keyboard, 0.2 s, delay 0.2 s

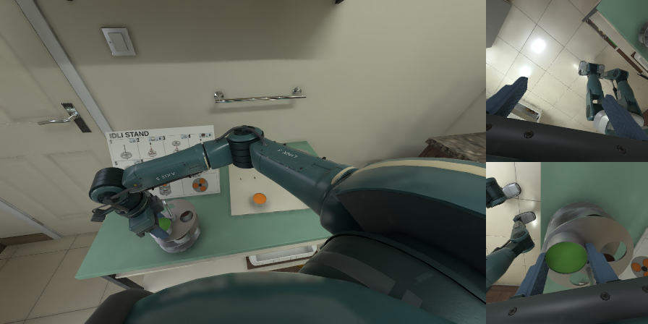R -245 466 238, 15 99 8, -49 0 87, 54. L -471 94 -106, 0 100 0, 83 0 56, 110. Base. Head -34 41. Camera 596, 0 66 75, 100 0 0

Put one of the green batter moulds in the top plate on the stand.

R> z11
